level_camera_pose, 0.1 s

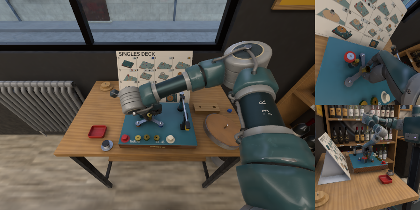R -38 462 377, 1 100 0, 50 0 86, 8, tips 15 32 125, 15 65 126, 6 44 74, -10 40 66, -21 39 60. Base. Camera 1345, 0 71 70, 100 0 0
R490615344501600500550500586008t500500500i500500500m500500500r500500500l500500500 B500500500

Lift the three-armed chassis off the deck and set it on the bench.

R490615344501600500550500586000t500504500i501496499l501500499
